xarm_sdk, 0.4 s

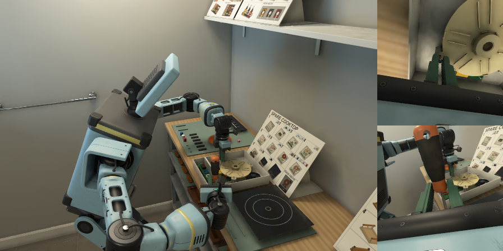R 442 -196 204, 2 100 -1, 100 -2 0, 26. L 499 180 64, -1 0 -100, 31 -95 0, 8. Base. Camera 395 -1115 855, -5 91 -42, 100 3 -4
right.set_servo_cartesian([442.3, -195.9, 204.3, 170.7, -89.2, 98.2])
right.set_gripper_position(203)
left.set_servo_cartesian([498.7, 180.0, 63.6, -179.9, 0.4, 18.0])
left.set_gripper_position(60)
base.move(0.0, 0.0, 0.0)

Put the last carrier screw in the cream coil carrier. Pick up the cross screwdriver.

right.set_servo_cartesian([442.4, -195.8, 204.4, 170.5, -89.2, 98.4])
right.set_gripper_position(0)
left.set_servo_cartesian([498.7, 180.0, 51.7, -179.9, 0.4, 18.0])
left.set_gripper_position(0)
base.move(0.0, 0.1, 0.0)
